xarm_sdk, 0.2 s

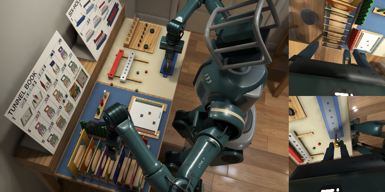R 303 -214 919, 0 2 -100, -100 1 0, 19. L 384 372 1084, -1 0 -100, 0 -100 0, 110. Base. Camera 223 770 2067, 11 -53 -84, -97 -26 4
right.set_servo_cartesian([302.9, -213.7, 919.2, 179.9, 0.9, -90.6])
right.set_gripper_position(150)
left.set_servo_cartesian([384.3, 372.1, 1083.7, -180.0, 0.7, -0.1])
left.set_gripper_position(850)
base.move(0.0, 0.0, 0.0)

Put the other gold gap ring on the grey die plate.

right.set_servo_cartesian([306.5, -215.2, 906.9, 179.9, 0.9, -90.6])
right.set_gripper_position(3)
left.set_servo_cartesian([384.6, 372.0, 1083.4, -180.0, 0.7, -0.1])
base.move(-0.1, -0.1, 0.0)
